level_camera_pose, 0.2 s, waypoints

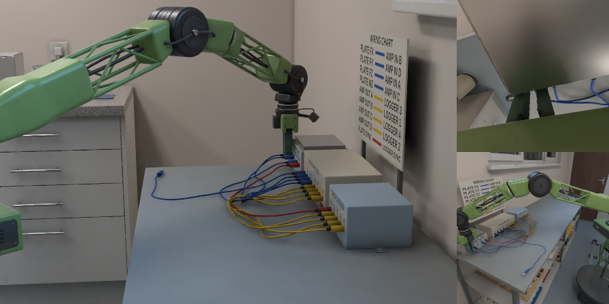R 174 506 2159, -1 100 0, 7 0 -100, 12. Base. Camera 538, 0 22 98, 100 1 0
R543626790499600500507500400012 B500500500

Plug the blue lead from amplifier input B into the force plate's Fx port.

R544626790499600500507500400024
